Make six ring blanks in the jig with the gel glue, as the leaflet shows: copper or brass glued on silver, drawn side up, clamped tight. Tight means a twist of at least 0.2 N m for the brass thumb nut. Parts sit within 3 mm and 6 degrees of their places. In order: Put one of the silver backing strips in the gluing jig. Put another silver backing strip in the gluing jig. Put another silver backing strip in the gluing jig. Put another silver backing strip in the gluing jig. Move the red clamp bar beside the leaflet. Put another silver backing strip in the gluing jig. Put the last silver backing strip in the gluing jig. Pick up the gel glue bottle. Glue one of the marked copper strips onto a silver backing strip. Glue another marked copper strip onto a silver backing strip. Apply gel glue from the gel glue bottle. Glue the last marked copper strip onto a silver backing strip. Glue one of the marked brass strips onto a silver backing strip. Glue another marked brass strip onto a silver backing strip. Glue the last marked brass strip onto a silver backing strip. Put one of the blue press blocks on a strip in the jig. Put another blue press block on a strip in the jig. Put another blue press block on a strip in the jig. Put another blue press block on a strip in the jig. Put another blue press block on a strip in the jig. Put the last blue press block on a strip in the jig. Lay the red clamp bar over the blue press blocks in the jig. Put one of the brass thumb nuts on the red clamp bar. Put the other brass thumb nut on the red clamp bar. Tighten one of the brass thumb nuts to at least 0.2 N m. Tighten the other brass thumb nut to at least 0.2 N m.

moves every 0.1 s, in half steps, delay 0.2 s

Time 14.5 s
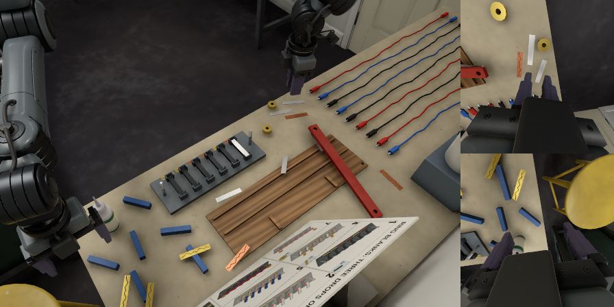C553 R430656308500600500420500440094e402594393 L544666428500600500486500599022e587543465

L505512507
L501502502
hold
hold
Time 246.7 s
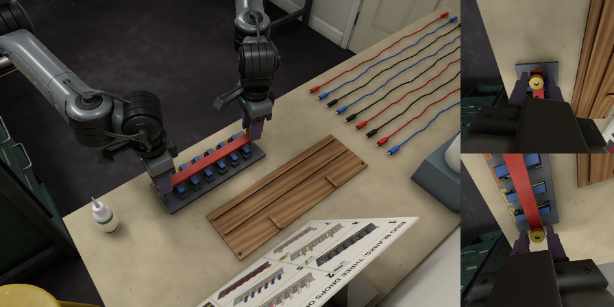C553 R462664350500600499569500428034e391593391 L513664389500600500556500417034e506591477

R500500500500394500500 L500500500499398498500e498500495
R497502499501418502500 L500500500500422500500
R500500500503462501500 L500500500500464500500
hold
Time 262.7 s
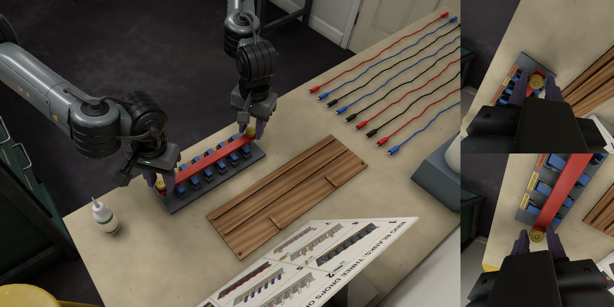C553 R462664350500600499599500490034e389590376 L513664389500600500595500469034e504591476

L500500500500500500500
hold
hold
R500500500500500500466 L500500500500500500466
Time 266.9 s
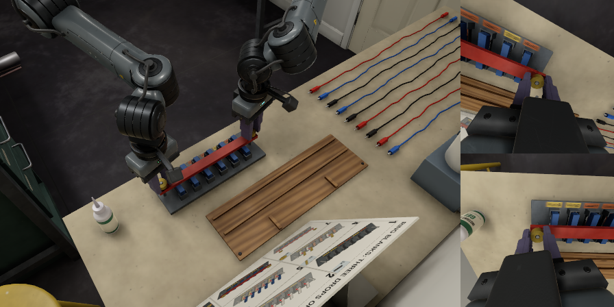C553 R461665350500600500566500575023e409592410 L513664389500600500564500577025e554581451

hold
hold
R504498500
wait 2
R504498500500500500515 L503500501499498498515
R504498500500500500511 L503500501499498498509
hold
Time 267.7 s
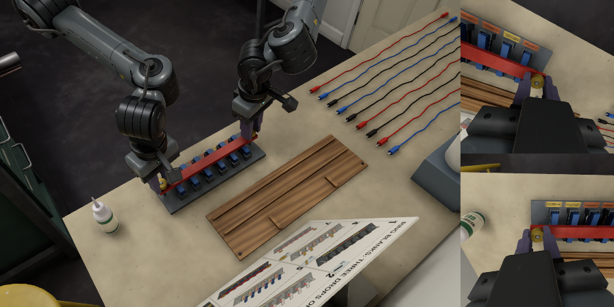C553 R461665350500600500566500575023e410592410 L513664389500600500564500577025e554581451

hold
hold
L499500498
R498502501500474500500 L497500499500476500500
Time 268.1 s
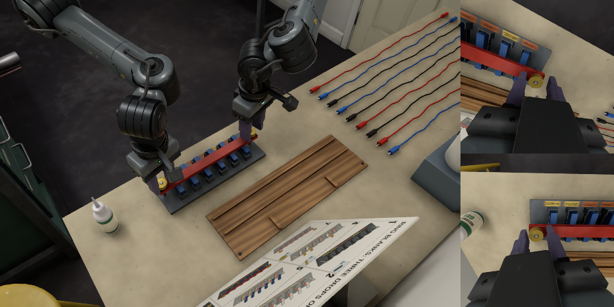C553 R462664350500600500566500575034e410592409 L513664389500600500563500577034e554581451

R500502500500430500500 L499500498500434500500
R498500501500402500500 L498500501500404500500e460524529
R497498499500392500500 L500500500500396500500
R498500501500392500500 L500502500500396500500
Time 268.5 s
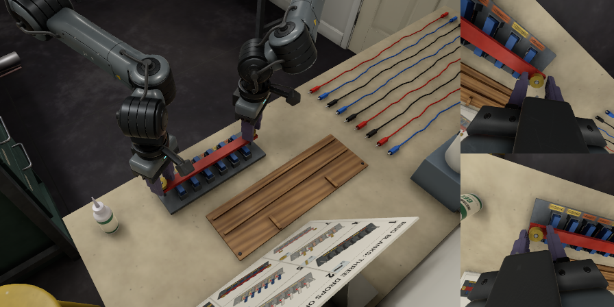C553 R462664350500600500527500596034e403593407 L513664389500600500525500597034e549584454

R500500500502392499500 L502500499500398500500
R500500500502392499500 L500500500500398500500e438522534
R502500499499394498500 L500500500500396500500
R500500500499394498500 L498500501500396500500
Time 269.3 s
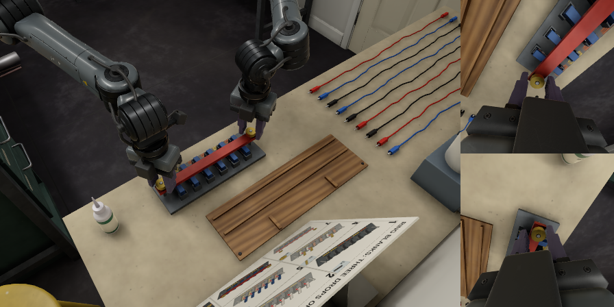C553 R462665350500600499401500516034e391593404 L513664389500600500403500522034e523591468

R500500500500394500500 L499498498499398498500
R499500498500392500500 L502498499499398498500
R500500500500392500500 L500500500499398498500
R500500500500392500500 L500500500499398498500
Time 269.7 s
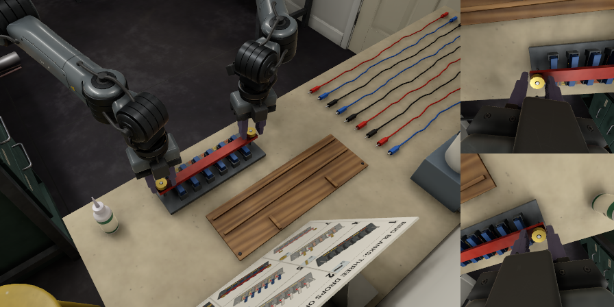C553 R462665350500600500421500438034e390593402 L513664389500600500416500446034e514591474

R500500500500392500500 L499500498500398500500
R502498499500394500500e505502472 L499500498498398501500
R500500500500394500500 L502498499499398498500
R500500500500392500500 L500498500499398498500
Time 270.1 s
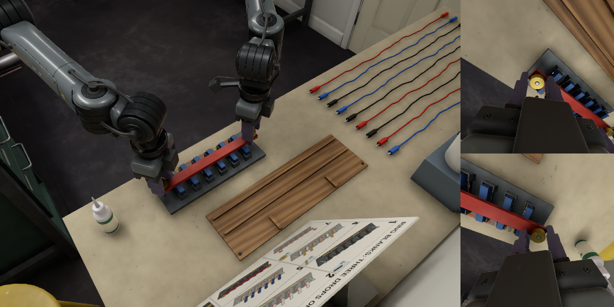C553 R462664351500600499493499400034e390593397 L513665389500600500480500402034e510591477

R500500500501392502500 L500500500499398498500
R502500499501392502500 L500502500500398500500
R502500499502392499500 L500500500500398500500
R500500500502394499500 L500500500499398498500
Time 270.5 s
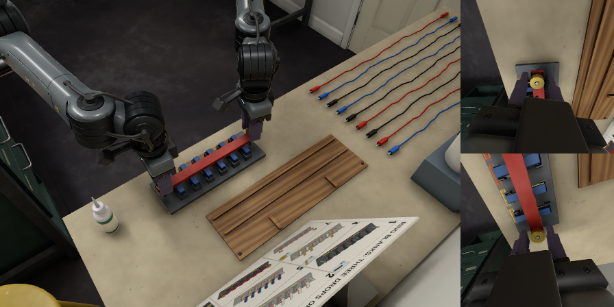C553 R462664351500600499569499428034e390593388 L513664389500600500556500417034e507591477

R498500501501394502500 L500500500499398498500e496500495
R499500498501418502500 L502500499500422500500
R500502500500462500500 L502500499500464500500
hold
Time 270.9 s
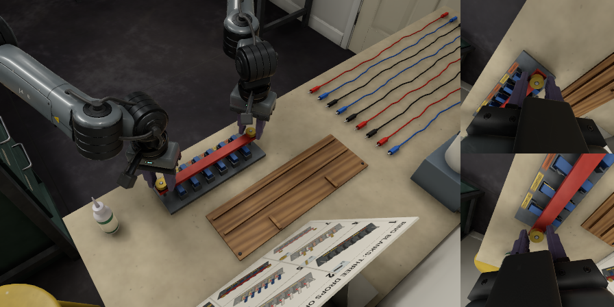C553 R462664350500600500600500495034e390590375 L513664389500600500597500474034e504591476

R501500502502500499500
L500500500500500500500
hold
R498500501500500500466 L500500500500500500466
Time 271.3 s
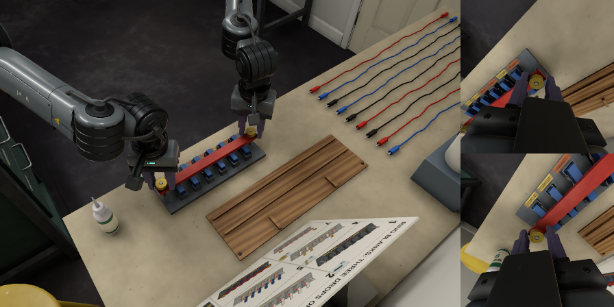C553 R462664350500600500600500499034e389590374 L513664389500600500598500478034e504591476

hold
R500500500 L500500500
hold
hold
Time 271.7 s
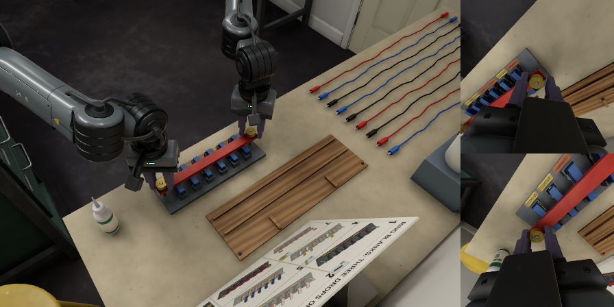C553 R461665351500600500600500499024e389590374 L513664389500600500598500478034e504591476

hold
R504500500500524500500 L502500499500522500500
R504500500500566500500 L502500499500560500500
R504500500500592500500 L503500501500586500500
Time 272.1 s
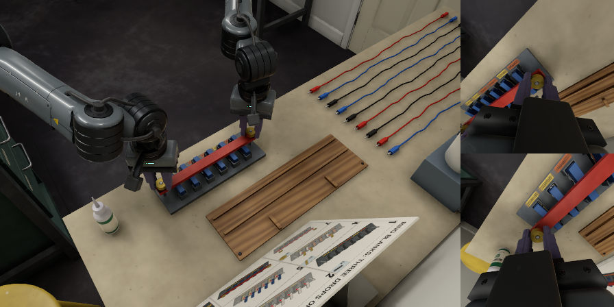C553 R462665351500600500600500492023e389590376 L513665389500600500596500471024e504591476

R504500500500600500500 L503500501500594500500
R504500500500602500500 L503500501500596500500
R504500500500602500500 L503500501500596500500
R503500501500602500500 L503500501500596500500
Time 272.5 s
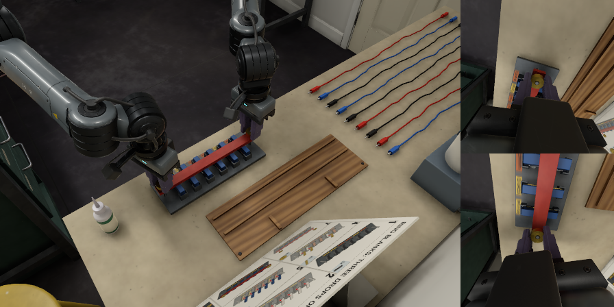C553 R462665350500600500569500428023e391593388 L513665389500600500556500417023e507591477

R503500501499604498500 L503500501500596500500
R503500501499604498500 L503500501499596498500
R503500501499602498500 L503500501499596498500e525502491
R503500501499602498500 L503500501500596500500
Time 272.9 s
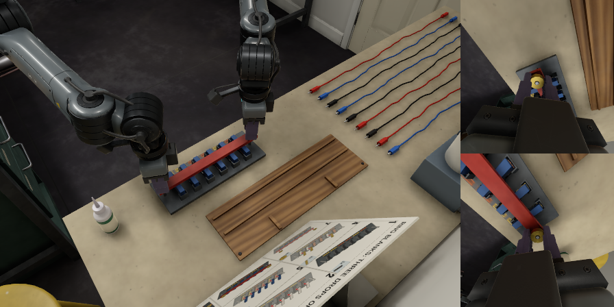C553 R462665350500600500499500400023e390593396 L513665389500600500486500401023e510591477

R503500501501602497500 L503500501500596500500
R503500501501602497500 L502500499500596500500
R503500503500602500500 L502500499499596498500
R503500503500604500500 L502500499499596498500
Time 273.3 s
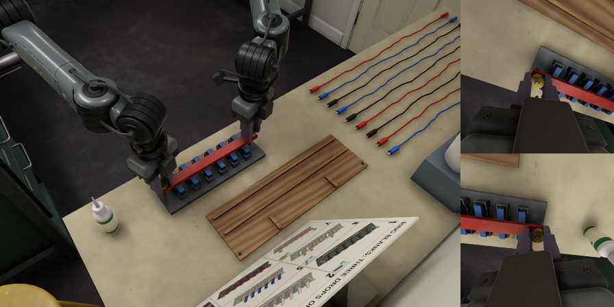C553 R462665350500600500430500429023e390593401 L513665389500600500424500436023e513591475

R503500503501604497500 L502500499502598499500e534502474
R503500503501602497500 L502500499502598499500
R503500503501604497500 L502500499500596500500
R503500503501604497500 L501500502500594500500
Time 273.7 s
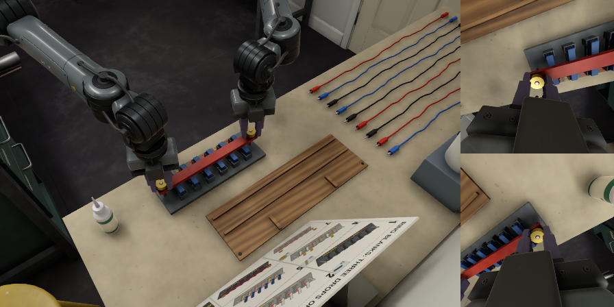C553 R461665350500600500400500497023e391593404 L513665389500600500400500504025e522591470

R503498503500604500500 L503500501502594499500
R506498504500606500500 L502500499502596499500
R505498502501606497500 L502500499502596499500
R505498502501604497500 L503500501502596499500
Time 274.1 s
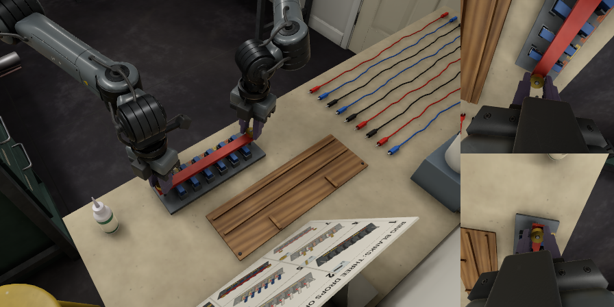C553 R461665350499600499427500568024e393593405 L513665389500600500428500569025e533590464

R504500500499604498500 L502500499500596500500
R502500499500582500500 L499500498500574500500
R500500500500540500500 L500500500500534500500
hold
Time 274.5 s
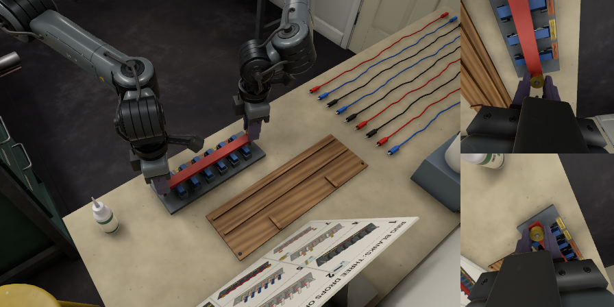C553 R462665350500600500489500599024e400593407 L513665389500600500486500599025e544586457

hold
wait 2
R498500501500546500500 L498498501500544500500
R498500501500588500500 L498498501500588500500
R501500502500604500500e538498507 L501500502500602500500
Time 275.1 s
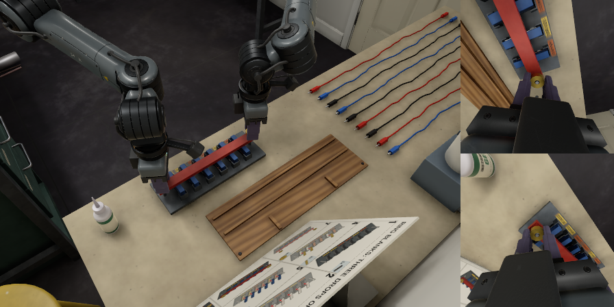C553 R462665350501600500497500600024e402593408 L513665389500600500494500600025e547585456

R501500502501598502500 L500500500501594502500
R499500503501562502500 L499500503501558502500
R502500504 L503500501500520500500
hold
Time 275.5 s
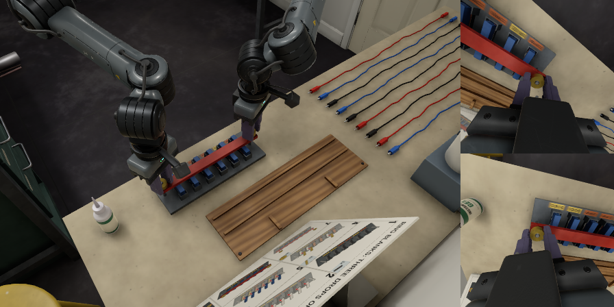C553 R462665350500600500563500578024e409592410 L513665389500600500560500580025e554581451

hold
hold
R502500504500502500527 L501500502500500500525
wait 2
R502500504502500499500
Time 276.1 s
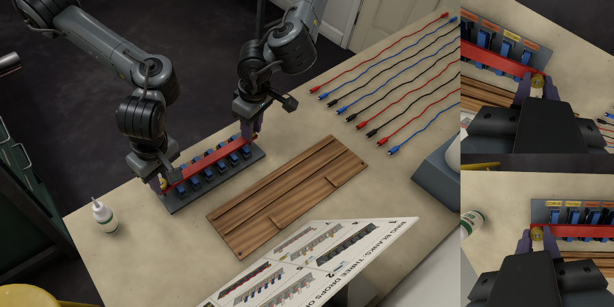C553 R462665350500600499566501575023e410592410 L513665389500600500563500578025e554581451

hold
hold
R500498500 L500496500
R500486500500498500500 L500484500500498500500
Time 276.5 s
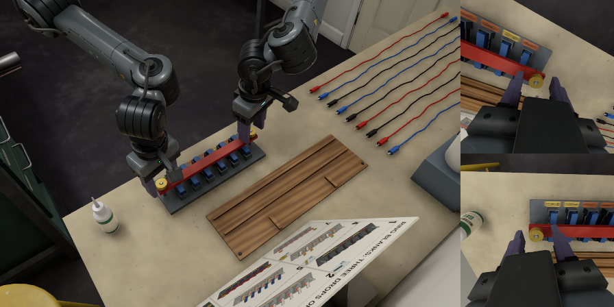C553 R462665351500600500566500575050e410592410 L513665389500600500563500578050e554581451

R501470497500492500500e458508459 L500472500500492500500
R498462496500474500500e435508441 L498464501500476500500e504496489
R491462500500456500500 L500462504500458500500e518488481
R486458504500444500500 L502458510500444500500e539470470
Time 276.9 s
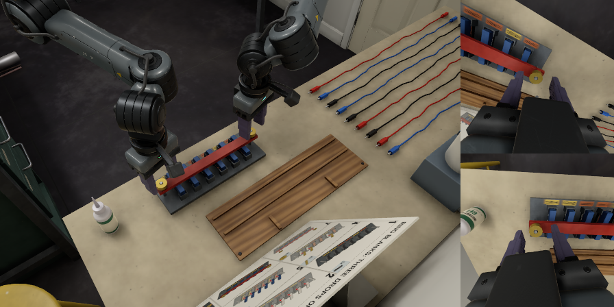C553 R462659350500600500559500581050e401593402 L513659389500600500556500583050e555580450

R481454506500436500500 L504454518500436500500e557450460
R476456504500434500500 L505456526502434499500e559444461
R471458504503432501500 L506458533503434501500e552446470
R467460506503432501500 L506460534501434502500e546450480
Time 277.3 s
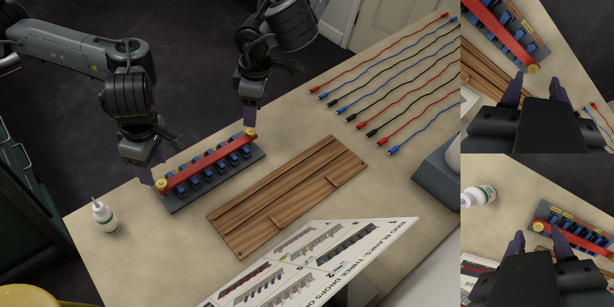C553 R458649351500600499516501599050e386592392 L513649393501600499513501599050e566571443

R466464506500434500500 L506464534501434502500e540454487
R466466506500438500500 L505466535503436501500e534456483
R467468506500442500500 L503468531502440499500e531456480
R475476502500456500500 L504476524500454500500e524462485
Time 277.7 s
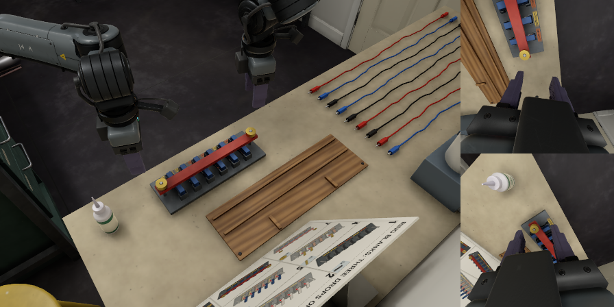C553 R450641352500600500465500594050e375590391 L514641401500600500464500593050e575561440

R482486504500472500500 L504484518501470502500e516472493
R492492501500486500500 L502492510502486499500e509486492
L499498503500496500500
hold
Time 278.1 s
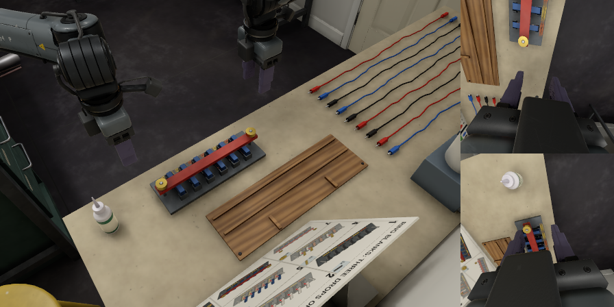C553 R446637353500600499444501583050e371588393 L515637405500600500442500581050e579554437

hold
hold
hold
hold
R497500499
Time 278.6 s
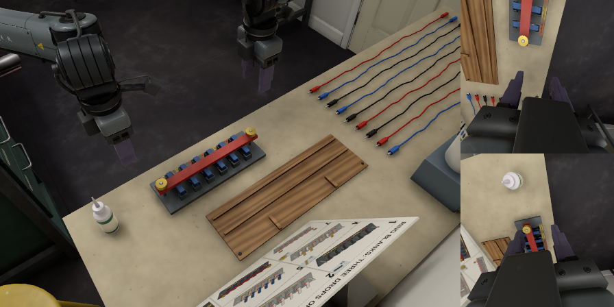C553 R446637353500600499444500583050e371588393 L515637405500600500442500581050e579554438

hold
hold
hold
hold
hold
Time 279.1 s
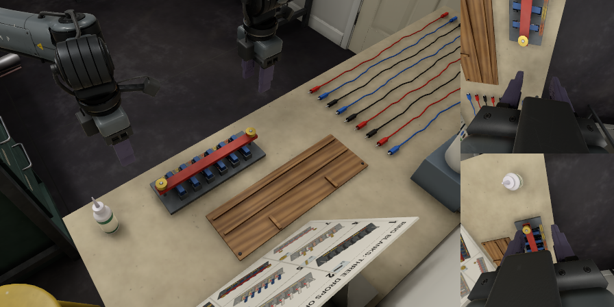C553 R446637353500600499444500583050e371588393 L515637405500600500442500581050e579554438

hold
hold
hold
hold
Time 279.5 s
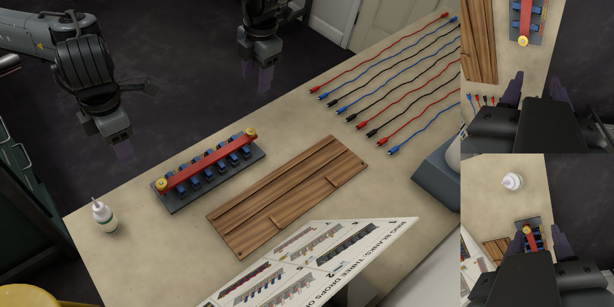C553 R446637353500600499444500583050e371588393 L515637405500600500442500581050e579554438

hold
hold
hold
hold
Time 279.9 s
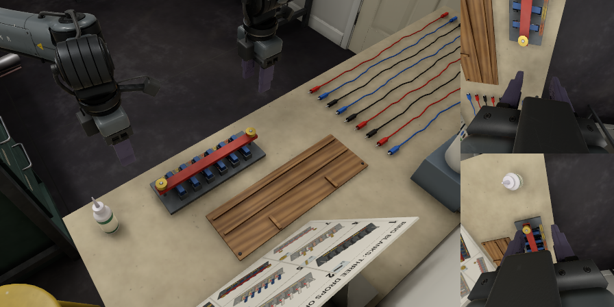C553 R446637353500600499444500583050e371588393 L515637405500600500442500581050e579554438

done
